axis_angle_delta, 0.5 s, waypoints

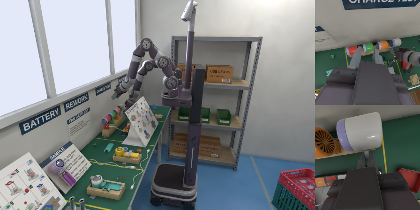R 508 -18 89, 44 -1 -90, 1 -100 1, 11. L 495 223 318, 67 -25 -70, -35 -94 0, 36. Base. Camera -113 1504 744, 19 -92 -33, -98 -21 2

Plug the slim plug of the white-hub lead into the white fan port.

right position: 0.2 0.0 0.0; rotation: 0.26 -0.96 -0.13 0.2; gripper: 0.0
left position: 0.0 0.0 0.0
base: 0.0 0.0 0.0
